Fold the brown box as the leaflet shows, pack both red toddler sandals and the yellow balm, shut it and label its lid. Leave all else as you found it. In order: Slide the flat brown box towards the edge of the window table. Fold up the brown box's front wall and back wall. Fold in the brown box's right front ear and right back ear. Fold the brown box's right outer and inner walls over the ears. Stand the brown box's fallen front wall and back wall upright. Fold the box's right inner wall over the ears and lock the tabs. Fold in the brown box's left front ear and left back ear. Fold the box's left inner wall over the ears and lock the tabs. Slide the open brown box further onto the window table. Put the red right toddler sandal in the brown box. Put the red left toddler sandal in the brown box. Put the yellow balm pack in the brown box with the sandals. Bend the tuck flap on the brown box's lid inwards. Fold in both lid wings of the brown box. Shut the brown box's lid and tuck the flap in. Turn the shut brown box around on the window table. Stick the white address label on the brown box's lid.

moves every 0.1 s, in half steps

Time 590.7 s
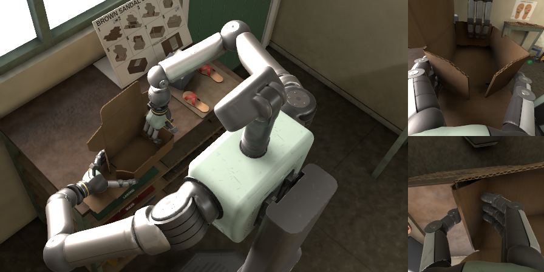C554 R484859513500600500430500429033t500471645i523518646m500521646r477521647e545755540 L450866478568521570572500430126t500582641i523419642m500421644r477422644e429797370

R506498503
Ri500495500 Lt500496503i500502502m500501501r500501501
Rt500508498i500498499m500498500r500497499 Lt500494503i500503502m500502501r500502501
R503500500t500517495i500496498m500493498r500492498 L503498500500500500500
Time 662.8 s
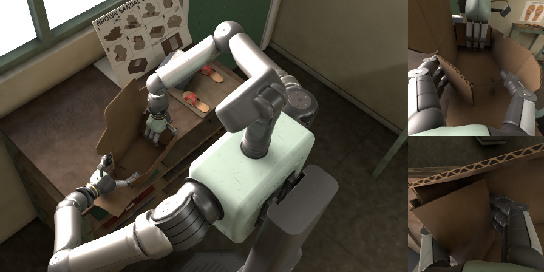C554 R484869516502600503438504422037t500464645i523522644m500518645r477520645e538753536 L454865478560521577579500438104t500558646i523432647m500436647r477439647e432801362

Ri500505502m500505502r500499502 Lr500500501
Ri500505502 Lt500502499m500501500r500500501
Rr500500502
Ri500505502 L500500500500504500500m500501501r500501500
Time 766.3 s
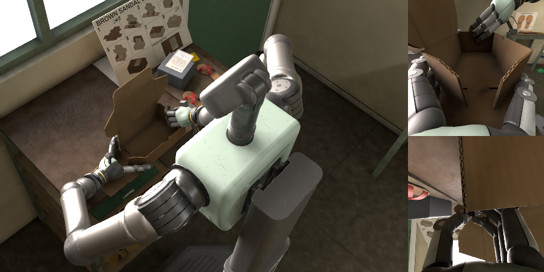C554 R493853534441563552432497426003t500489643i523509645m500509647r477496641e584778551 L461867496567506574574508433126t500587638i523415641m500420644r477423645e436816382

hold
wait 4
R499502499
R499506499e503512494
R500508497501500499500t500517492m500481491e506520492
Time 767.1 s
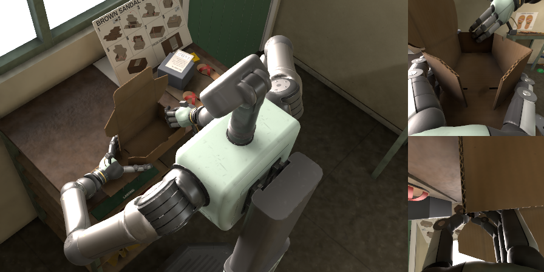C554 R493854534442563552432497426003t500489643i523509645m500509647r477495641e585779551 L461867496567506574574508433126t500587638i523415641m500420644r477423645e436816382

R499508496e505518493
R497510497e503514494
R497510497m500481491r500504503e503512494
Rr500507504
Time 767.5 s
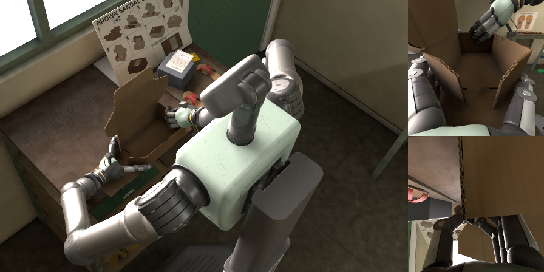C554 R493855534441562552432497427003t500488643i523509645m500509647r477491638e586781550 L461867496566506574574508433126t500587638i523415641m500420644r477423645e436816382

Rt500518491m500480491r500509506
hold
R500508494
hold
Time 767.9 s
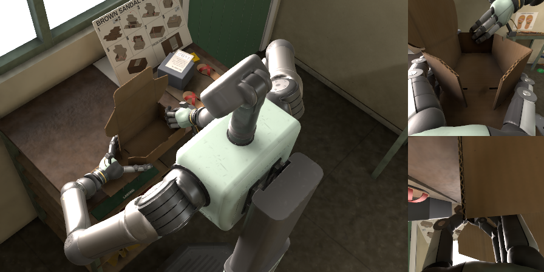C554 R493855534441562552432497427003t500488643i523509645m500509647r477491639e586782550 L461867496566506574574508433126t500587638i523415641m500420644r477423645e436816382

hold
hold
R499510496m500479489
R500512497e506512495
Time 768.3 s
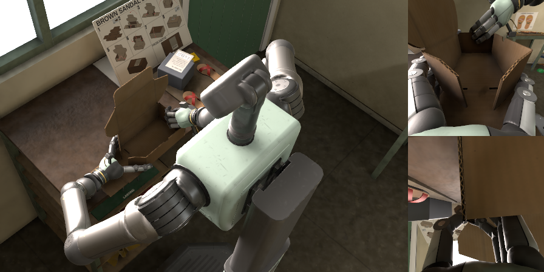C554 R493855534441562552432497427003t500488643i523509645m500509647r477491639e586782550 L461867496566506574574508433126t500587638i523415641m500420644r477423645e436816382

R502514496e509516492
R502516496i500494498r500511506e506516492
R502516496
R502518496r500514508
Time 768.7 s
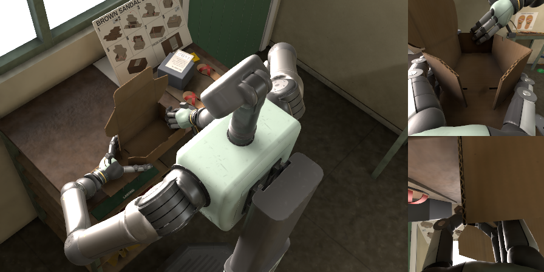C554 R493856534441562552432497427004t500488643i523509645m500509647r477489637e588784548 L461867496566506574574508433126t500587638i523415641m500420644r477423645e436816382

Ri500492497m500485494r500508505
hold
hold
hold
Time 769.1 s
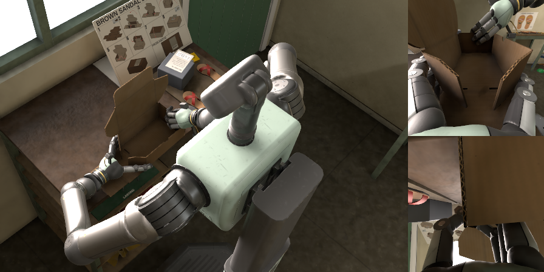C554 R493856534441562552432497427004t500489643i523510645m500510648r477486635e588784548 L461867496566506574574508433126t500587638i523415641m500420644r477423645e436816382

hold
R502518496
R502520496
R500522494
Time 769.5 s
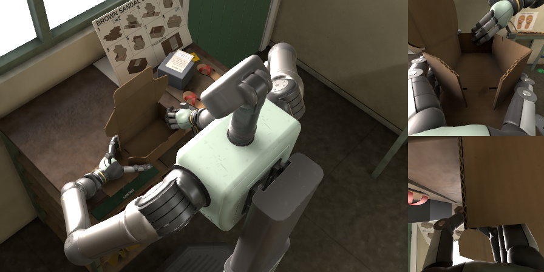C554 R493857534441561552432496427004t500489643i523510645m500510648r477484634e588784548 L461867496566506574574508433126t500587638i523415641m500420644r477423645e436816382

R500524494
hold
R502524496
hold
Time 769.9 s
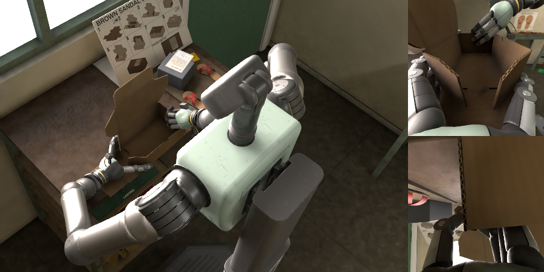C554 R493857534441561552432496427004t500489643i523510645m500510648r477483633e588784548 L461867496566506575574508433126t500587638i523415641m500420644r477423645e436816382

hold
R502526496
R502530496
R503532494
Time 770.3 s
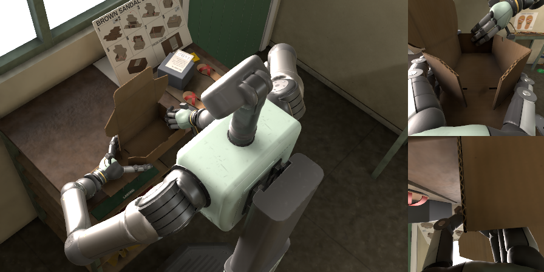C554 R493857534440561552432496427004t500489643i523510645m500510648r477482632e588785548 L461867496566506575574509433126t500587638i523415641m500420644r477423645e436816382

R503534494
hold
hold
hold
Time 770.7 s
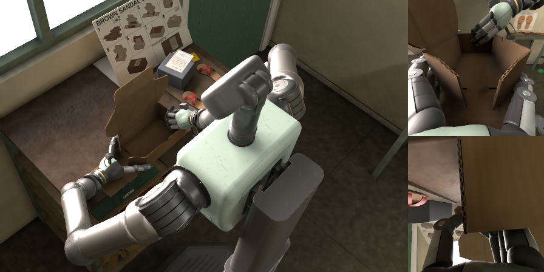C554 R493857534440561552432496427004t500489643i523510645m500510648r477481632e588785548 L461867496566506575574509433126t500586639i523415641m500420643r477422645e436816382

R503528494t500519490i500491496m500483492r500516511 L506508495501500489500
R503524494 L506504492490498492500
R500520494 L507494493487500495500i500501500
R503516494 L507488493486500497500r500501500
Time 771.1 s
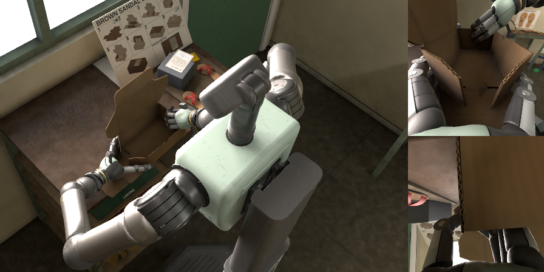C554 R493857534441562552432496427004t500489643i523509645m500510648r477482633e588785548 L462866495566513574575501433126t500585639i523416641m500420643r477422645e436816379

L506490495492498500500
L509496492499496499500m500503501
L509500492501494499500
L510500493500494500500
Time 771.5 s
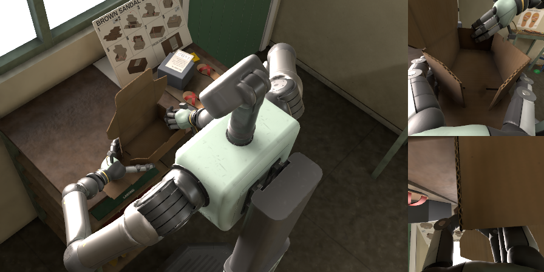C554 R493857534441562552432496427004t500489643i523510645m500511648r477483633e588784548 L463866494564515576577499436126t500585639i523416641m500420643r477421644e437817375

R504518496 L510500493500496500500r500503501
Rt500514493i500493497m500486494r500510506 L510500493500496500500
R503512494502496496500t500505498i500498499m500495498r500503502 L506500495499498501500m500501500r500501500
R503506492503494494500t500499500i500501500m500499500r500501500 L500498494497500503500t500501500m500499500r500499500
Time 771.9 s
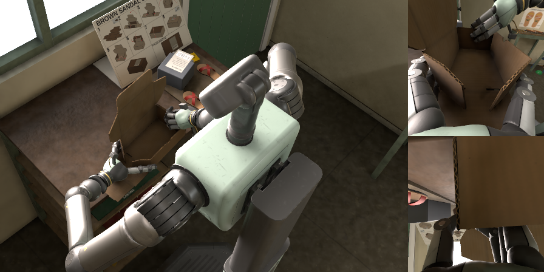C554 R493857534440562551433497426005t500489643i523510645m500512648r477483633e589784548 L464866493562516577578499438126t500585639i523416640m500420643r477422644e439818371

R502500490503492494500m500501500 L496498496496500504500t500501499i500499499r500498499
R501494489503492494500t500500499i500501500r500502501 L494498497496500504500t500501499i500498499m500498499r500498499
R500488492503492494500t500500499i500501500m500502500r500503502 L495496494496500504500t500501499r500498499
R499486490502492496500t500498500i500503500m500503500r500504502 L496498493496500504500t500504497i500496497m500497497r500496498
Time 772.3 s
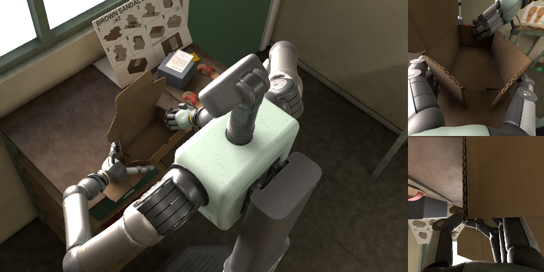C554 R493855532440563548438501421009t500486644i523512646m500513648r477484634e590783549 L463865492561521577578499438126t500587638i523414640m500418642r477419643e437816370

R496492490497496494500t500493500i500507500m500507499r500515506 L497498494t500504497i500497498
R500498494492498491500t500488501i500512501m500509499r500522509 L497500494t500502499i500499499m500496497r500495497
R502500496491500490500t500489501i500508501m500507499r500527510 L496500493r500496496
R502502496491500490500t500494501i500504500m500504499r500523507e510478505 L496500493t500499501i500501501r500497497
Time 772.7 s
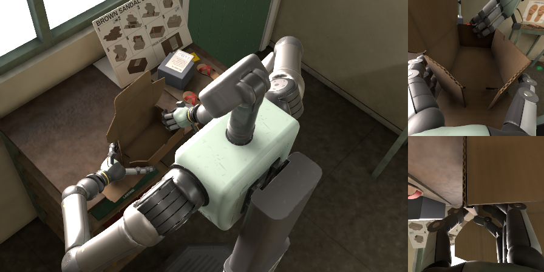C554 R492854531442568545439501421025t500478644i523521646m500520647r477500640e593778550 L462865491561521576578499438126t500590636i523413638m500415639r477415641e437816369

R506506497491500487500t500498501m500501499r500522507 L496500493
R507510499489500485500t500501500i500499500r500519505 L496500493
R507504502489500485500t500502500r500508502 L496498493
R506502500489500485500r500502500 L496498493
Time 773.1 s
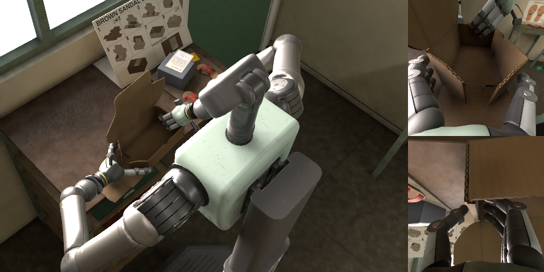C554 R493855531450577539440501420027t500476645i523521646m500521646r477522647e592776550 L461865490561521576578499438126t500588637i523413639m500414639r477414639e437815368

R506502503489502485500r500499500 L496498490
R503502503485502481500 L495498488
R501504501483502475500e430488515 L491498487
R501504501480502472500 L489500485
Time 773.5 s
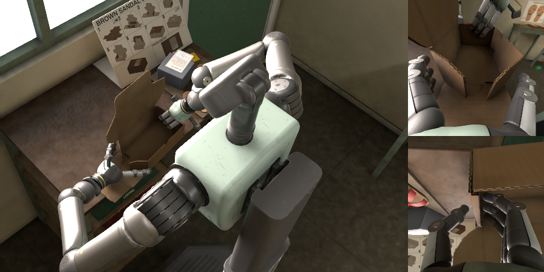C554 R493856531462587530439501421027t500477645i523521646m500521646r477521647e582776552 L459865487561521576578499438126t500588637i523413639m500414639r477414639e436814367

R501502501479502471500 L489500485
R503502500479500471500e442476507 L492498485
R501502499479500471500e440466509 L492496485
R500502500479502471500e440466506 L491498484
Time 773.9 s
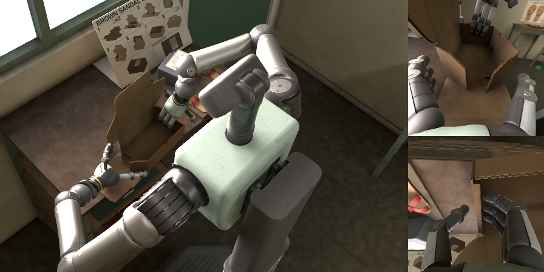C554 R494857532482597515439502421027t500477645i523521646m500521646r477521647e570770554 L457864485561521576578499438126t500588637i523413639m500414639r477414639e435813364

R500502500480502472500e443468503 L489498485
R501504501480500472500e446470500 L491498487
R501504501480500475500t500498500i500502500m500502500r500501500e449472498 L492498485t500496502i500502501m500501500
R500514497488500481500t500495500i500505500m500505500r500505500e452480495 L492498483494500505500t500493505i500506504m500504503r500504503
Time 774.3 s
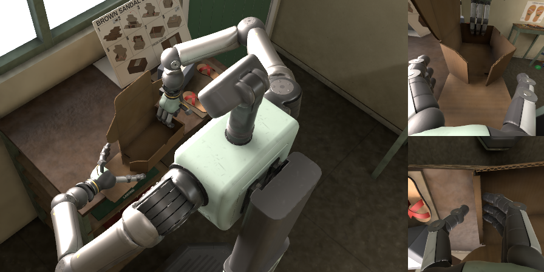C554 R494858532502600501439502421028t500477645i523521646m500522646r477522647e559764554 L454864482561522576578499438126t500587638i523414639m500414639r477414639e435812362

R497526494499500490500t500492500i500508500m500507500r500508500e459488494 L491500481487500509500t500490506i500509506m500507505r500507505
R497532494504500496500m500506500e464494493 L490498480484500512500t500488507i500511507m500510507r500511507
R496532496506500497500r500504500e466494493 L490498480485500513500t500487505i500512505m500511506r500512506
R496532496506500497500e468502491 L491498481485500513500t500489503i500512503m500512504r500512504
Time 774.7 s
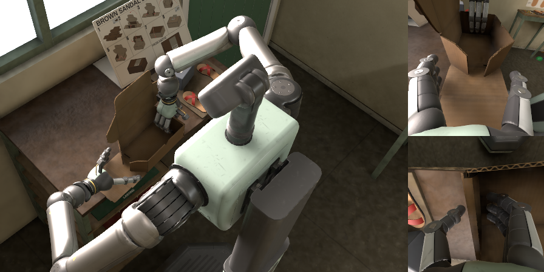C554 R493865531506600504439507421041t500470645i523528647m500528647r477529647e551761553 L452865477558536573579499438126t500575645i523426646m500425646r477425646e432808358

R497532497506500497500e472512490 L491500481485500511500i500512501m500512502r500512502
R500528497 L494498487490500507500t500497500i500511500m500511501r500510501
R503526497 Li500510500m500510500r500510500
R507526499 Lt500498499i500510499m500510499r500510499
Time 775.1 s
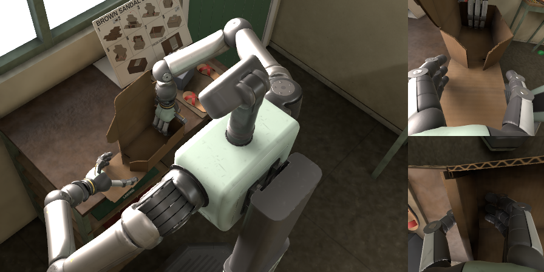C554 R492868530505600505439508421038t500469645i523525645m500525645r477524645e547763552 L450865475556543571579499438113t500570645i523440647m500439647r477438647e430805357

R510524502i500504502m500505502r500505502 Lt500494499i500511499m500510499r500511499
Rm500506503r500507503 Lt500491500i500511500m500510500r500511500
Ri500506503m500507503r500508503 Lt500489500i500511500m500510500r500511500
Ri500507503m500508503r500509503 Lt500489500i500511500m500511500r500511500
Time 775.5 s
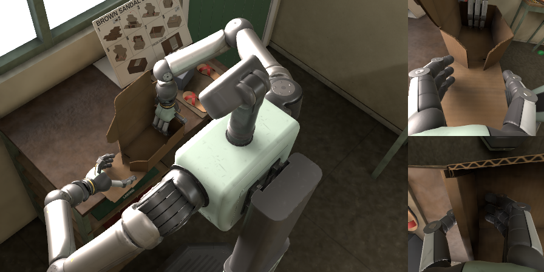C554 R492869530505600505439507421038t500469645i523525645m500524645r477524645e548763552 L450865475556543571579498438095t500562645i523451646m500449647r477450647e430805357

Ri500508503m500509503r500510504 Lt500489500i500512500m500511500r500511500
Ri500509503m500510503r500510504 Lt500490500i500512500m500512500r500512500
Ri500509503m500510504r500510504 Lt500490500i500512500m500512500r500512500
Ri500509503r500510503 Lt500489500i500510500m500512500r500512500
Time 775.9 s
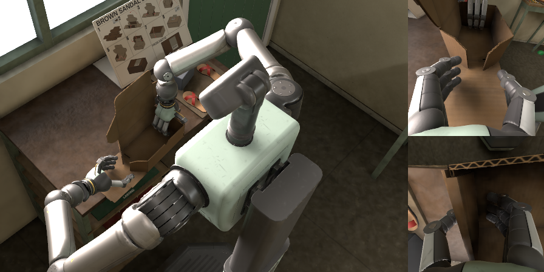C554 R492868530504600504439506421042t500469645i523528646m500529646r477527646e548763552 L450865475556543571579498438071t500551645i523465646m500463647r477463646e430805357

R511524501m500508503r500510503 Lt500489500i500505500m500505500r500505500
R511522501 Lt500489500i500504500m500505500r500505500
R511522501 Lt500490500m500504500r500503500
R511520501i500504502m500505502r500505502 Lt500489500
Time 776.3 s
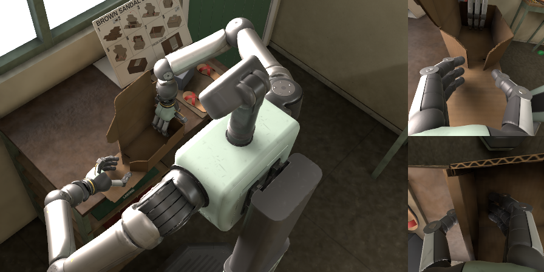C554 R492868530504600504439506421045t500469645i523532647m500532647r477532647e549763552 L450865475556543571579498438052t500540645i523471646m500470647r477470647e430805357

Ri500502501 Lt500499500m500501500r500501500
Rm500503501r500503502 Lt500494498i500504499m500505499r500505499
Ri500500501m500502501r500502501 Lt500498499i500501500m500501500r500501500
Ri500499500m500501500r500501501 Lt500494500i500499500
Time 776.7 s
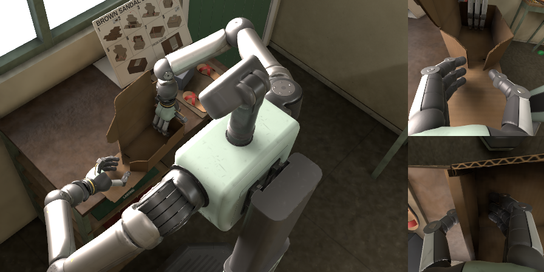C554 R492868530504600504439506421045t500469645i523532648m500532648r477532648e549763552 L450865475556543571579498438042t500534644i523474646m500473646r477473646e430805357

Rr500501501 Lt500497500i500500501m500501500r500501500
Rm500500501r500501501 L513500515t500499500i500499500m500499500r500499500
R510518499i500501500m500501501 L532500538501500501500t500498500
Ri500501500m500501501r500503501 L546498556e507520537
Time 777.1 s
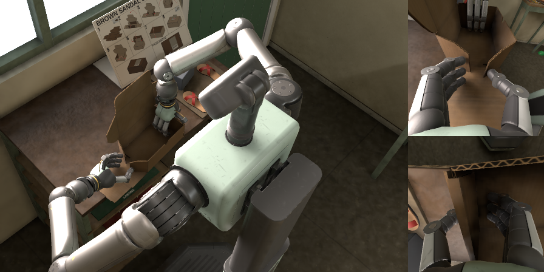C554 R492868530505600505439506421042t500469645i523530647m500529647r477529647e549763552 L455865480556542571579499438041t500531645i523472646m500473647r477473646e431807359

L550498560e508522541
R508518500m500502501 L550498560501498501500e512526543
R508518500 L550498560i500499501
Ri500501501 L548496559
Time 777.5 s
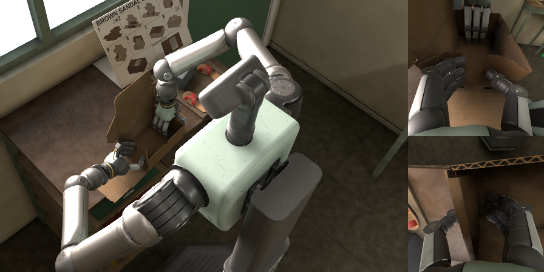C554 R492868530505600505439507421041t500469645i523529646m500528646r477528646e548763552 L465864493556542572579500439039t500529645i523473646m500472647r477472646e434812369

Rr500505502 L550498560499498501500
Rm500504501 L524500529
Ri500502501 L484500474501498501500i500498500
R509518498m500505501r500506502 L452500433
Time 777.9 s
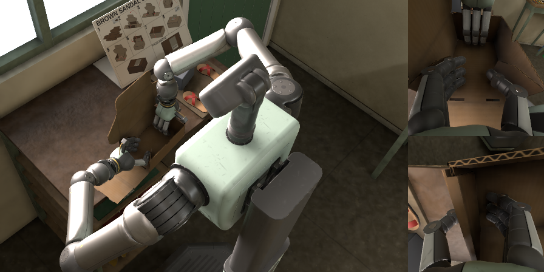C554 R492868531505600505439507421041t500469645i523528646m500528646r477528646e548763552 L468864497555543572580500439039t500529645i523472647m500472647r477472646e435815372

Ri500503501 L441500421
L443498425
Rr500507502 L444500427i500501500
R508520500i500503501 L459500446i500501500e485468462
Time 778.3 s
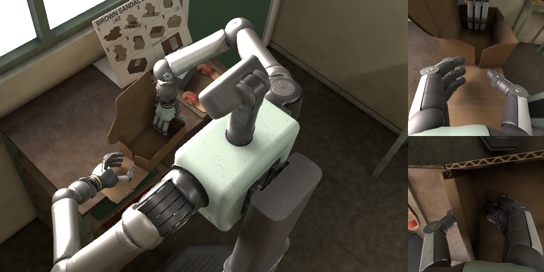C554 R492868530505600505439507421043t500469645i523528646m500529646r477528646e548763552 L455864479554542573580501440039t500529645i523471647m500472647r477472646e432808358

Ri500504501 L484500477
hold
Rm500503502
L501500501
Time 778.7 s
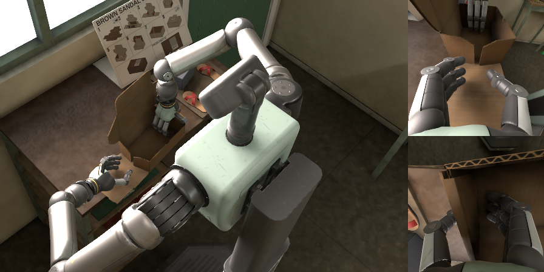C554 R492868530505600505439506421042t500469645i523529646m500529646r477529646e549763552 L452864476554542573580501440039t500529645i523472647m500472647r477472646e431805356

hold
hold
L499500501
hold
L500500500
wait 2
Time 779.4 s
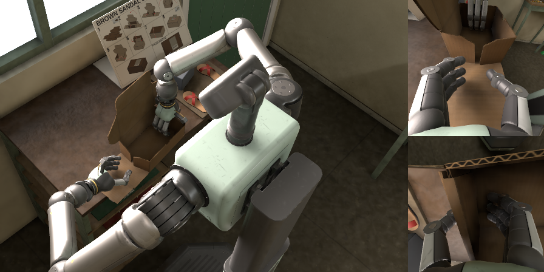C554 R492868530505600505439506421041t500469645i523529646m500528647r477529646e549763552 L452865476554542573580501440039t500529645i523472647m500472647r477472646e431805356

L497484476511510517500t500502500i500499500m500498500r500498500
Rm500505501 L492468450523518534500t500505500i500495500m500495500r500495500
Ri500502501 L490460439528520540500t500505500m500495500
L493462439528522540500
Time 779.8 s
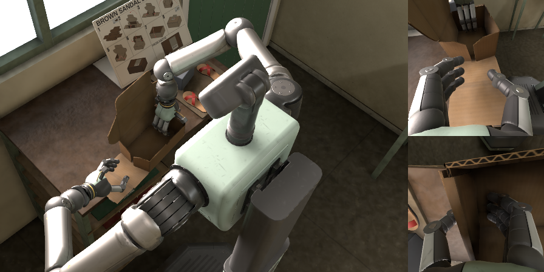C554 R492868530505600505439506421042t500469645i523529646m500529646r477529646e549763552 L450859467553543573570525433045t500532645i523469647m500469647r477469646e430798346

Rm500505502 L491462440528522540500
Rm500504502 L493466444526520541500
Rr500505503 L503478456521510541500
L517492465515500540500
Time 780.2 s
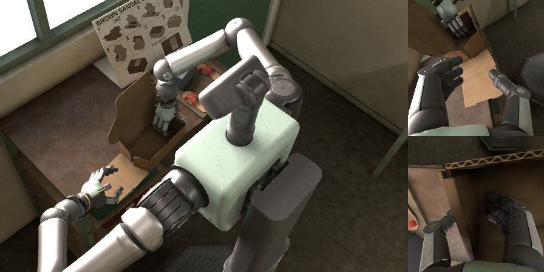C554 R492868530505600505439506421042t500469645i523529647m500529646r477529646e549763552 L449852454549546574548557433049t500534645i523467647m500467647r477468646e429785334

L525500471515496540500
L525502471515496540500
L524502470512496540500
Rm500503501r500507502 L523502471514496542500
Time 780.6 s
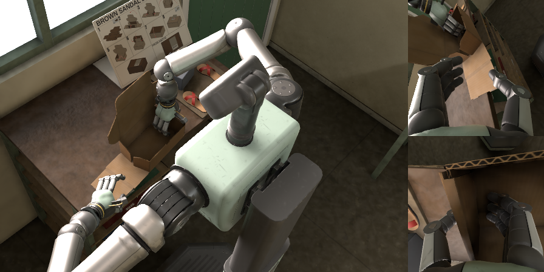C554 R492868530504600505439506421043t500469645i523530647m500530647r477528647e549763552 L453852448532551580529575441049t500534645i523467647m500467647r477467646e432775325

Ri500501501 L523502471514496542500
L524502470514494542500
Rr500507502 L525502471515494540500
Rr500507502 L521508475514496539500
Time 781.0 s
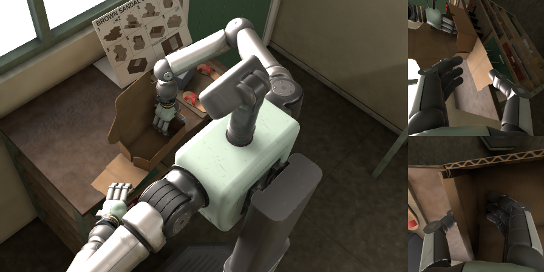C554 R492868530504600505439506421043t500469645i523529647m500530647r477529647e549763552 L458853441513549586505586450049t500534645i523467647m500467647r477467646e435770321

L513532494509498524500
L505558512502498509500
Ri500502500m500502501 L501568518
R510520502 L498564521
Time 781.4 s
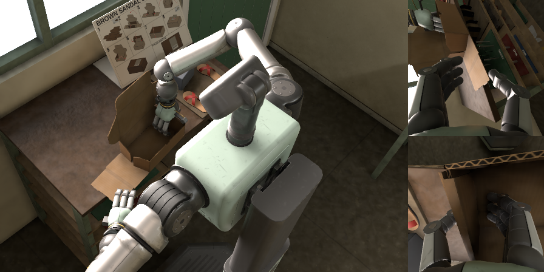C554 R492868530504600505439506421043t500469645i523529647m500530647r477529647e549763552 L459864441507547588496588453049t500534645i523467647m500467647r477467646e439781321

L489544529500500500500
L478524539e497536524
L475514541
L476506539
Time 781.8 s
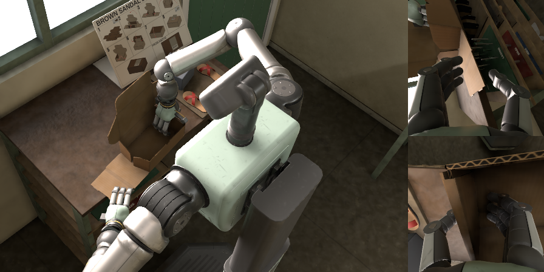C554 R492868530504600505439506421042t500469645i523529647m500529647r477529647e549763552 L456870448507546588496589454049t500534645i523467647m500467647r477467646e440791326

Rr500507501 L483482523500502500500
L494456508503506500500
L498442504506508500500
Ri500501501r500506502 L500440506506508500500
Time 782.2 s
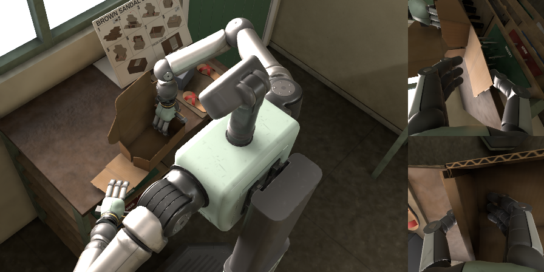C554 R492868530504600505439507421042t500469645i523529646m500528646r477531646e549763552 L452863452510545589494589456049t500534645i523467647m500467647r477467646e438787326

Rr500505502 L499430517509516498500
Rr500504502 L500424530516524496500
L501426545520530495500
Ri500502501m500504502 L505436555522532494500
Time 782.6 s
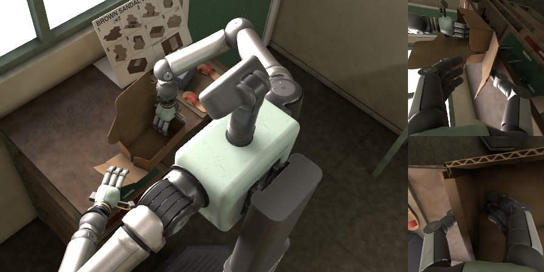C554 R492868530505600505439507421042t500469645i523528646m500528646r477531646e549763552 L452850456523537590491593465050t500535645i523467647m500467647r477467646e434783328

Rr500504503 L506444563527532489500
Rr500504503 L507454564535530485500
Ri500503501m500505502r500504503 L511466563540522482500
L517478560542514478500
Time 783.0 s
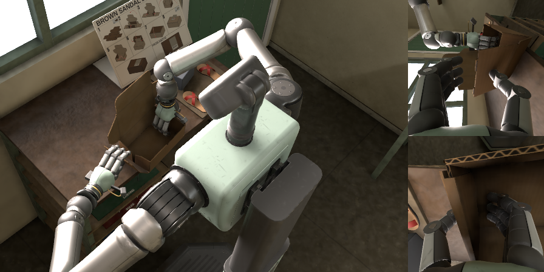C554 R492868530505600505439507421042t500469645i523529647m500528647r477528647e549763552 L454837472547507588496600494050t500535645i523467647m500467647r477467646e432795339

L523488558545506475500
R510520499r500506502 L526500552544502477500
L520526536523502487500
R510522499m500507501r500509502 L510546520500502500500i500501500m500502500
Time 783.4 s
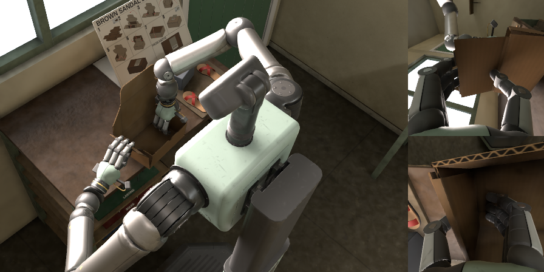C554 R492867531504600505439507421039t500469645i523527646m500526646r477526646e549762552 L458837481549477584511597520051t500536645i523467647m500467647r477467646e439812353

Ri500505502m500508502r500510502 L507548510485502508500i500501500m500505500
Rm500508501r500510502 L508544509480502510500t500503501m500509500
Ri500504501r500509502 L508538512480502513500m500511500
Rm500505501r500508502 L509534510480502513500t500495500i500503500m500501500r500502500
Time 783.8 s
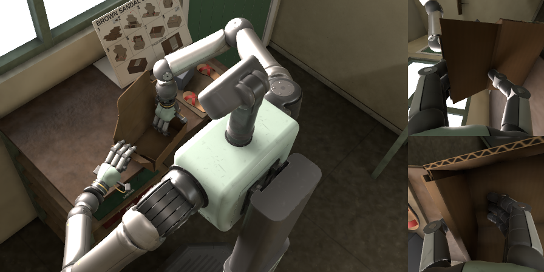C554 R492868530505600505439507421044t500469645i523529647m500531647r477530647e548763552 L458847483552489585506599510043t500533644i523467647m500472647r477467646e436810355

L505524506485500508500t500493499i500504499m500499499r500503500
R508518500m500502501r500506502
R507520499r500505502
Ri500501500m500501501r500504502 L504504502
